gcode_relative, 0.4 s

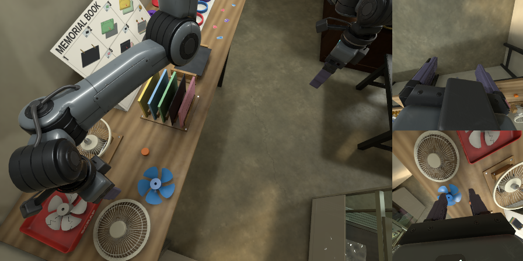R 139 -702 996, 0 -1 -100, -100 -5 0, 52. L 391 -34 1019, 0 0 -100, 0 -100 0, 94. Base. Camera 350 -611 1490, -26 32 -91, 76 65 1

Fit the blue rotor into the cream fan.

T1 G91 G1 X44.1 Y64.9 Z-30.1
